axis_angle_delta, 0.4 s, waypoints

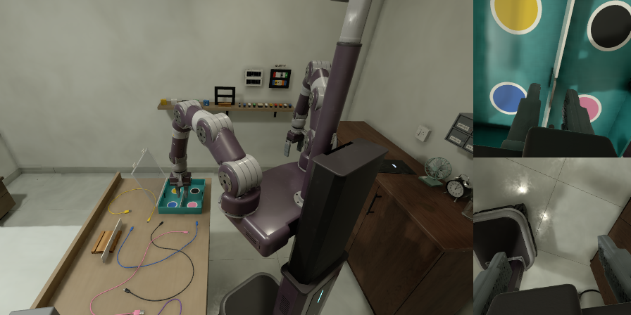R 343 -409 171, 0 0 -100, 0 -100 0, 94. L 483 205 45, 0 -1 -100, -56 -83 1, 26. Base. Camera -366 533 815, 67 -52 -53, -59 -81 4

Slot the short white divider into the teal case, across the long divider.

right position: 0.0 0.0 0.0; rotation: -0.29 -0.96 -0.01 0.1
left position: -2.7 2.3 6.1; rotation: 0.70 0.38 -0.60 1.3
